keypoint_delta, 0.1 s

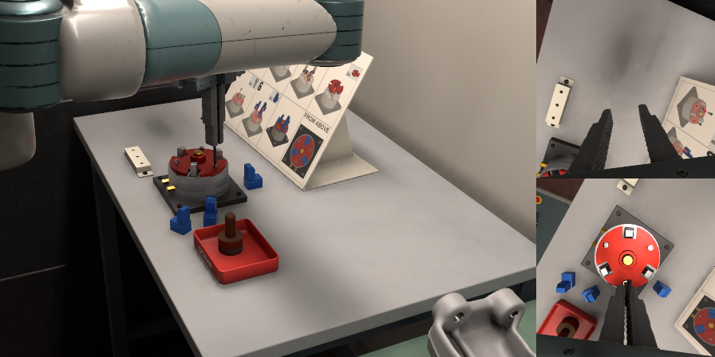R -94 599 1261, 0 100 0, 65 0 76, 4. L -179 587 1539, 0 100 0, 58 0 81, 39. Base. Camera 735, 1 48 88, 100 -1 0

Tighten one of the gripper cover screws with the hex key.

R500494500507501501494501498 L500500500500500500500500500 B500500500
